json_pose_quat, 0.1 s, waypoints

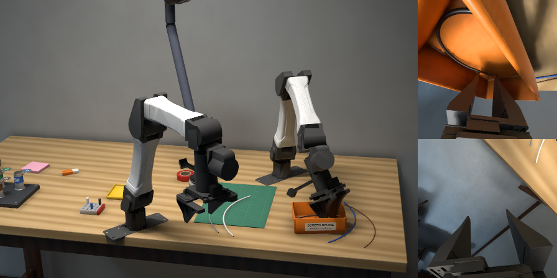R 366 -279 156, 1 0 -100, 0 100 0, 75. L 437 142 28, 55 3 -84, -5 100 1, 32. Camera 1642 -1156 952, -76 55 -35, 59 81 -3
{"right": {"position": [0.366, -0.279, 0.156], "rotation": [0.005, 0.000, 1.000, 0.001], "gripper": 0.075}, "left": {"position": [0.437, 0.142, 0.028], "rotation": [0.285, -0.021, 0.958, 0.011], "gripper": 0.032}}

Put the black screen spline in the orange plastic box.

{"right": {"position": [0.365, -0.278, 0.155], "rotation": [-0.002, -0.003, 1.000, -0.001]}, "left": {"position": [0.438, 0.138, 0.032], "rotation": [0.368, 0.027, 0.929, -0.012]}}
